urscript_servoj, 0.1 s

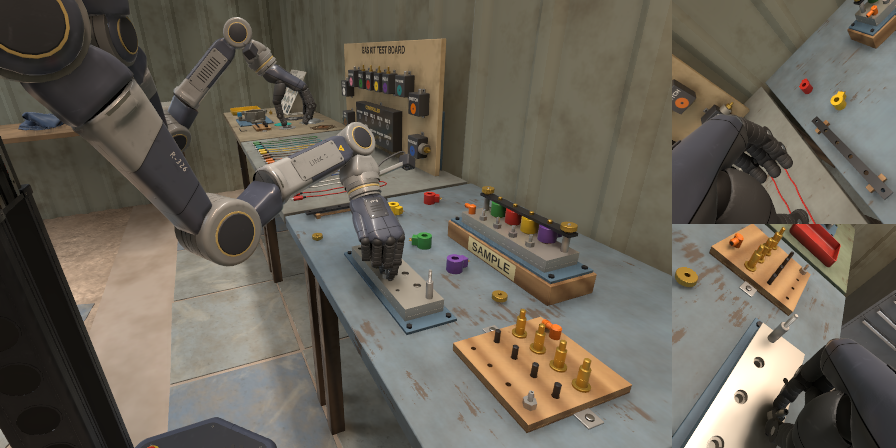R joints -24 33 -6 62 -31 -112 111, 477 -117 45, 1 -1 -100, 0 -100 1, 2, tips 15 34 124, 16 57 126, 6 45 62, -10 43 56, -22 42 51. L joints 70 46 -49 109 51 -97 -4, 438 347 251, 0 0 -100, -98 18 0, 39, tips 15 -20 124, 21 -75 125, 4 -74 125, -12 -75 122, -27 -77 109. Torso joints 635. Base. Camera 204 -688 425, 28 87 -41, 94 -33 -5
servoj([-0.4178, 0.5836, -0.1092, 1.0877, -0.5413, -1.9580, 1.9297]) # right
rq_move(249) # right
set_thumb([0.015, 0.034, 0.124]) # right
set_index([0.016, 0.057, 0.126]) # right
set_middle([0.006, 0.045, 0.062]) # right
set_ring([-0.010, 0.043, 0.056]) # right
set_little([-0.022, 0.042, 0.051]) # right
servoj([1.2245, 0.8079, -0.8495, 1.9040, 0.8890, -1.6847, -0.0762]) # left
rq_move(150) # left
set_thumb([0.015, -0.020, 0.124]) # left
set_index([0.021, -0.075, 0.125]) # left
set_middle([0.004, -0.074, 0.125]) # left
set_ring([-0.012, -0.075, 0.122]) # left
set_little([-0.027, -0.077, 0.109]) # left
set_torso([0.635])
set_base([0.000, 0.000, 0.0000])

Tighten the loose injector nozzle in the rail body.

servoj([-0.4101, 0.5645, -0.1231, 1.1199, -0.5428, -1.9428, 1.8869]) # right
rq_move(251) # right
set_thumb([0.014, 0.033, 0.124]) # right
set_index([0.017, 0.058, 0.126]) # right
set_middle([0.006, 0.044, 0.063]) # right
set_little([-0.021, 0.041, 0.051]) # right
set_little([-0.027, -0.078, 0.109]) # left
set_base([0.000, 0.000, 0.0002])
